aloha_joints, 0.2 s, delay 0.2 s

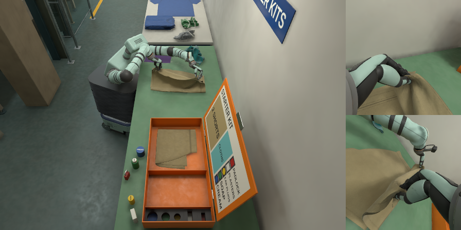R joints 146 63 -70 119 -120 107 -147, 493 -45 166, 3 -8 -100, 92 38 0, 0, tips 13 30 105, 18 40 105, 3 40 106. L joints 113 41 -51 61 83 -60 95, 819 6 125, 19 -76 -62, -97 -25 1, 0, tips 12 -31 105, 19 -42 106, 4 -42 104. Torso joints 32. Base. Camera 1150 -1376 1238, -25 62 -74, 93 37 0
[1.976, 0.714, -0.899, 1.073, 1.449, -1.048, 1.660, 0.00, 0.012, -0.031, 0.105, 0.019, -0.042, 0.106, 0.004, -0.042, 0.104, 2.554, 1.103, -1.223, 2.074, -2.094, 1.871, -2.569, 0.00, 0.013, 0.030, 0.105, 0.018, 0.040, 0.105, 0.003, 0.040, 0.106, 0.032, 0.000, 0.000, 0.000]

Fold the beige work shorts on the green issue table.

[2.001, 0.656, -0.903, 0.997, 1.435, -1.033, 1.642, 0.00, 0.020, -0.075, 0.076, 0.013, -0.012, 0.087, 0.004, -0.031, 0.097, 2.553, 1.104, -1.222, 2.073, -2.093, 1.871, -2.570, 0.00, 0.019, 0.071, 0.078, 0.013, 0.012, 0.086, 0.005, 0.023, 0.095, 0.032, -0.006, 0.016, 0.000]
